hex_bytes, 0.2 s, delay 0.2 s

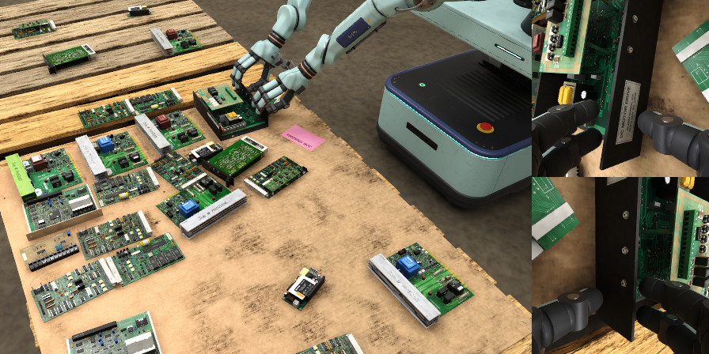R -68 931 1512, -58 74 -34, -67 -67 -32, 33, tips 0 -29 177, 15 27 178, -15 27 178. L 3 932 1375, -70 71 -10, 56 63 54, 36, tips 0 29 177, 15 -30 178, -15 -30 178. Camera 980, 1 67 74, 100 -1 0

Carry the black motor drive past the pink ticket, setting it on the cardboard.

8068007FA800800800E068008288008007ED8008007D9800800800800800800800E058007D780080082F80080082F800
